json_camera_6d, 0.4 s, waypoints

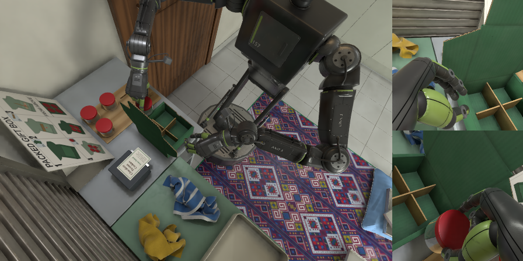R -216 -122 816, -11 40 91, -14 90 -41, 38, tips 15 14 124, 15 90 126, 6 45 63, -10 43 56, -22 42 50. L -22 34 764, -60 -16 78, 65 -67 36, 13, tips 15 -33 125, 24 -61 126, 6 -61 126, -10 -41 66, -22 -39 60. Base. Camera 872, 10 -39 -91
{"right": {"position": [-0.216, -0.122, 0.816], "rotation": [0.985, 0.168, 0.044, -0.135, 0.901, -0.412], "gripper": 0.038, "thumb": [0.015, 0.014, 0.124], "index": [0.015, 0.090, 0.126], "middle": [0.006, 0.045, 0.063], "ring": [-0.010, 0.043, 0.056], "little": [-0.022, 0.042, 0.050]}, "left": {"position": [-0.022, 0.034, 0.764], "rotation": [-0.463, -0.726, -0.508, 0.652, -0.667, 0.359], "gripper": 0.013, "thumb": [0.015, -0.033, 0.125], "index": [0.024, -0.061, 0.126], "middle": [0.006, -0.061, 0.126], "ring": [-0.010, -0.041, 0.066], "little": [-0.022, -0.039, 0.060]}, "base": [0.000, 0.000, 0.000]}

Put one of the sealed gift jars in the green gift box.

{"right": {"position": [-0.074, -0.045, 0.803], "rotation": [0.992, -0.023, 0.127, 0.072, 0.916, -0.394], "gripper": 0.023, "thumb": [0.016, 0.031, 0.122], "index": [0.016, 0.074, 0.126], "middle": [0.006, 0.045, 0.063], "ring": [-0.010, 0.044, 0.055], "little": [-0.022, 0.042, 0.050]}, "left": {"position": [-0.022, 0.033, 0.763], "rotation": [-0.462, -0.727, -0.507, 0.652, -0.666, 0.362], "gripper": 0.014, "thumb": [0.015, -0.033, 0.125], "index": [0.024, -0.061, 0.126], "middle": [0.006, -0.062, 0.126], "ring": [-0.010, -0.040, 0.065], "little": [-0.022, -0.039, 0.060]}, "base": [0.000, 0.000, 0.000]}
